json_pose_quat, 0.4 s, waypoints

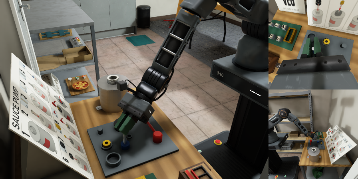R 689 44 98, 80 27 -54, 32 -95 0, 9. Camera 911 534 577, -40 -74 -54, -87 49 -2
{"arm": {"position": [0.689, 0.044, 0.098], "rotation": [0.078, -0.866, -0.141, -0.474], "gripper": 0.009}}

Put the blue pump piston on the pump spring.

{"arm": {"position": [0.685, 0.034, 0.122], "rotation": [0.071, -0.866, -0.135, -0.476], "gripper": 0.000}}
